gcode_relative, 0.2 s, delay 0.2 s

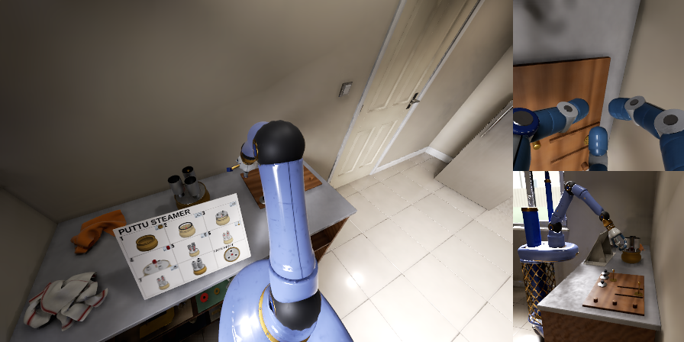R 634 -113 197, 55 -10 -83, 75 -39 54, 22, tips 0 -19 146, 16 10 147, -17 9 147. Base. Camera 15 115 785, 66 -31 -68, -42 -91 0

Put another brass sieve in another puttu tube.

G91 G1 X-13.1 Y-42.8 Z-16.5 A1.2 B6.0 C-3.5 S22.0
